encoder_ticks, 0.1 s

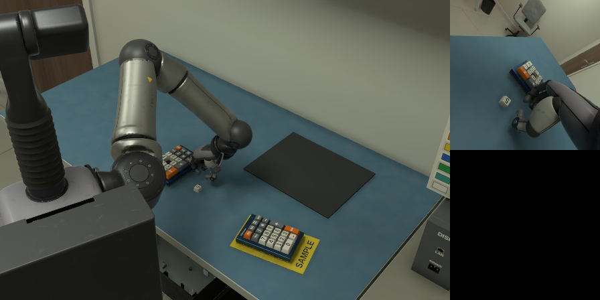R joints 120 18 -61 117 -83 77 24, 297 -411 829, 0 1 -100, 91 41 0, 8, tips 14 24 91, 15 55 92, 5 36 63, -8 34 55. Torso joints 721. Base. Camera -682 65 1787, 68 -38 -62, -48 -88 1
3411,2254,1358,3382,1099,2927,2321,8,14,24,91,15,55,92,5,36,63,-8,34,55,721,0,0,2048

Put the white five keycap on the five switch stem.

3413,2244,1363,3406,1104,2926,2291,8,14,25,90,15,55,91,5,36,63,-8,34,55,721,0,0,2048
